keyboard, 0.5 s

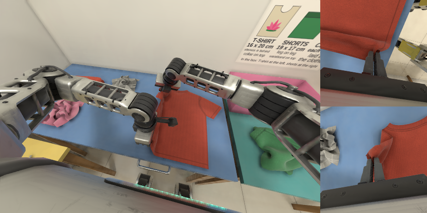R 17 402 433, -19 88 45, 97 24 -5, 5. L -46 427 168, -2 100 0, -21 -1 -98, 4. Base. Head 12 52. Camera 1277, 0 79 62, 100 0 0

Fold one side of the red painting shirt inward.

R> a64 f27 w13 i4 q11 l7 x5 L> a39 f20 w7 k1 l6 z2
